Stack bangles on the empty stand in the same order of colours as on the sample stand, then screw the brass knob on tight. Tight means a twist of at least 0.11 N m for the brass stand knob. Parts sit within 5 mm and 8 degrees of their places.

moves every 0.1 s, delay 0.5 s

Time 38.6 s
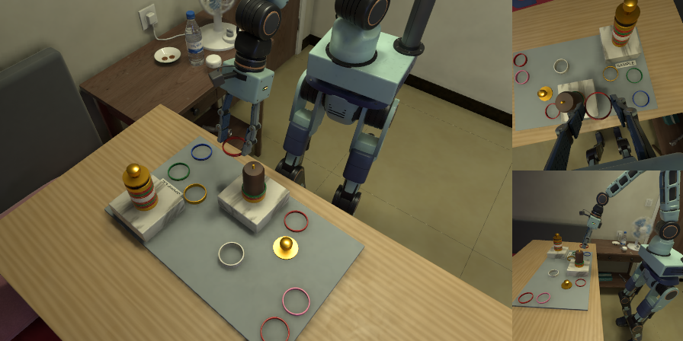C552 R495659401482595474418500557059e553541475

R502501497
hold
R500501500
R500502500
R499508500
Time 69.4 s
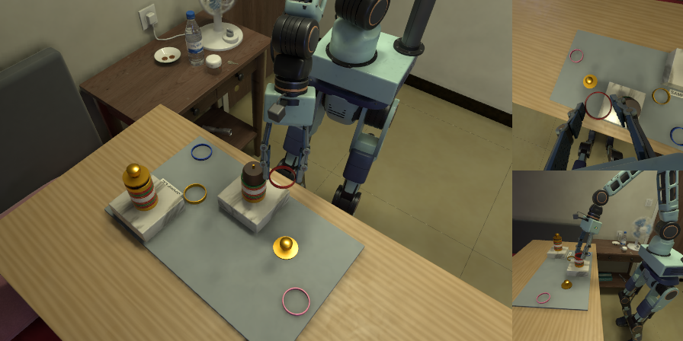C552 R519658381495594467401500515058e551543470

hold
R500500500501501501500
R500500500
R500500500500500500500
hold
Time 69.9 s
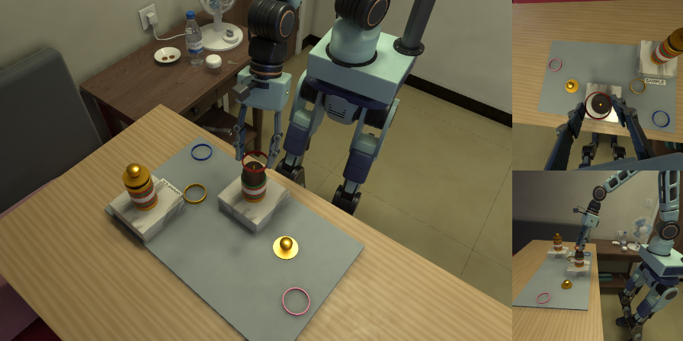C552 R504657389490594468405501532058e551542473

hold
R501507499
R501515499
R500522500
R500525501
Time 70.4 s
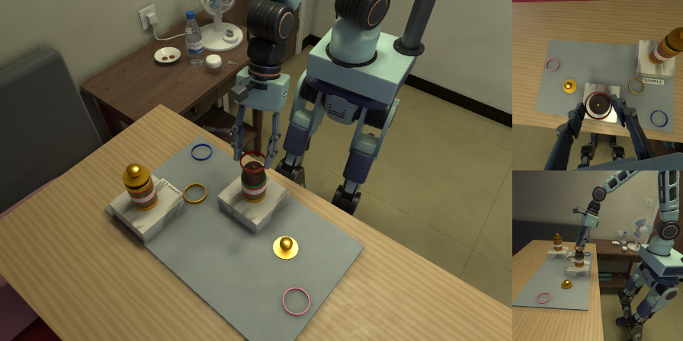C552 R504657389489594469405500532058e551543473

R500522501
R500516500
R500508500
hold
hold
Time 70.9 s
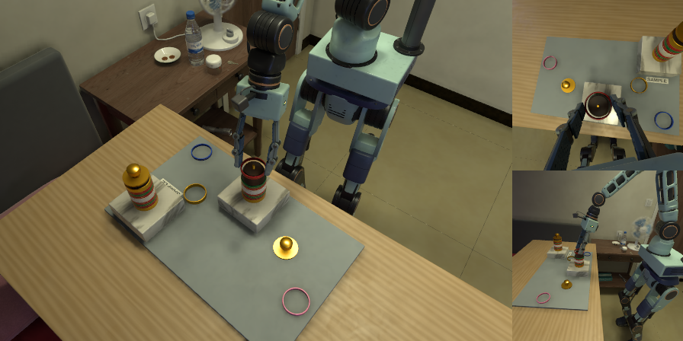C552 R504664389490595469405500532058e548544470

R500501500500500500518
hold
hold
hold
hold
